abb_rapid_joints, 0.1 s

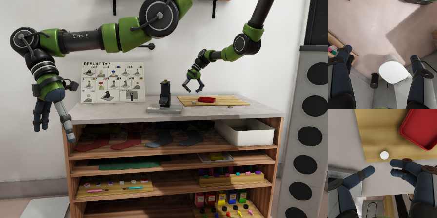R joints 28 18 67 39 -75 100, 561 -404 85, -1 -1 -100, -71 -70 2, 31, tips 0 -24 129, 12 23 130, -12 24 131. L joints 41 32 52 -27 -114 -45, 443 593 129, 0 0 -100, -100 0 0, 126, tips 0 75 145, 12 -74 147, -12 -74 147. Torso joints 782. Base. Camera -142 906 344, 56 -79 -24, -81 -58 1
T_ROB_R: MoveAbsJ [28.1,17.9,66.9,38.7,-75.0,100.3], vmax, fine, tool0;
T_ROB_R: g_MoveTo 30.6;
T_ROB_R: Set_thumb [0.0,-24.2,129.3];
T_ROB_R: Set_index [11.5,23.2,130.4];
T_ROB_R: Set_middle [-11.5,23.7,130.8];
T_ROB_L: MoveAbsJ [40.8,32.4,51.5,-27.2,-113.8,-45.2], vmax, fine, tool0;
T_ROB_L: g_MoveTo 126.1;
T_ROB_L: Set_thumb [0.0,75.2,145.4];
T_ROB_L: Set_index [11.5,-74.1,146.5];
T_ROB_L: Set_middle [-11.5,-74.1,146.5];
Set_torso [781.9];
Set_base [0.0,0.0,0.0];

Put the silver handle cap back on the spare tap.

T_ROB_R: MoveAbsJ [28.7,20.1,57.2,39.7,-69.8,94.7], vmax, fine, tool0;
T_ROB_R: g_MoveTo 30.8;
T_ROB_R: Set_thumb [0.0,-24.4,129.4];
T_ROB_R: Set_index [11.5,22.5,130.2];
T_ROB_R: Set_middle [-11.5,23.9,131.0];
Set_base [-0.1,0.1,0.0];
